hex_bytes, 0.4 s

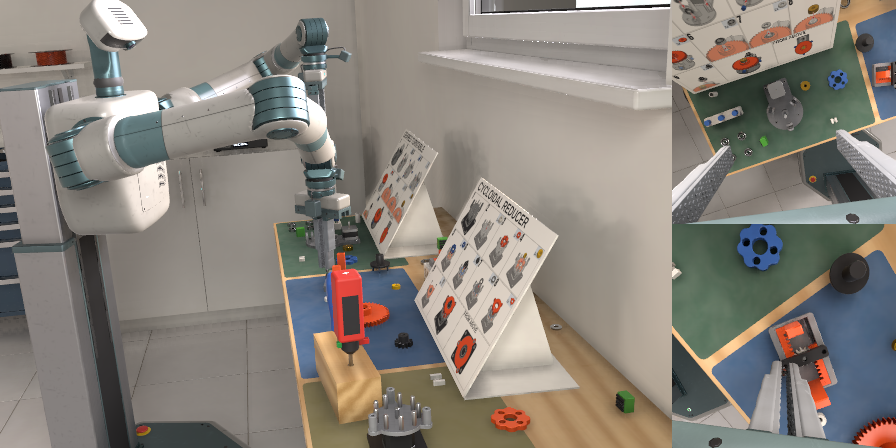R -58 553 1607, 0 100 0, 80 0 -60, 8. L -64 295 1930, 0 100 -1, -8 -1 -100, 128. Base. Camera 606, -2 28 96, 100 6 0

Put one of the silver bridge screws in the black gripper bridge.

7F4813825800800800FEF800800800800800800000800800800
